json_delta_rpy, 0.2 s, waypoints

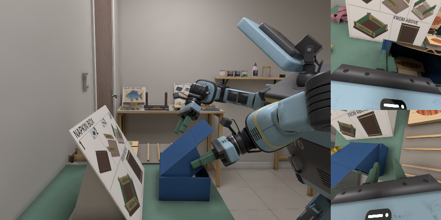R 523 -218 151, 49 42 -76, 28 -91 -32, 37. L 534 75 119, 88 -12 -45, -14 -99 -1, 2. Base. Camera 723 748 387, -14 -98 -15, -99 14 1

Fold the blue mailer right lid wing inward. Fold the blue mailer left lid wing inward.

{"right": {"position": {"x": 46.3, "y": -5.4, "z": -2.5}, "rotation": {"roll": 3.7, "pitch": 5.0, "yaw": 4.2}, "grip": 0.70}, "left": {"position": {"x": 0.5, "y": 0.4, "z": -0.2}, "rotation": {"roll": -0.2, "pitch": -0.2, "yaw": 0.0}, "grip": 0.00}, "base": {"forward": 0.1, "left": 0.0, "turn_left": 0.0}}
